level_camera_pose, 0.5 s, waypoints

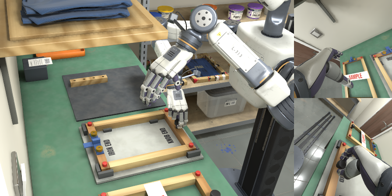R 169 850 1109, -1 100 0, 22 1 -97, 35, tips 15 22 125, 24 71 125, 6 71 126, -9 42 56, -22 41 51. L 63 512 798, 0 100 0, 83 0 56, 96, tips 15 12 123, 21 -106 124, 4 -106 125, -13 -107 122, -28 -104 102. Base. Camera 924, 3 56 83, 100 -5 0
R542713527499600500522501403035t500500500i500500500m500500500r500500500l500500500 L516628450500600500583500556096t500500500i500500500m500500500r500500500l500500500 B500500500

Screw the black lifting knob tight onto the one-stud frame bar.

R542713527500600500592501460035t500501500r499499507l500498506 L516628450500600500583500555096
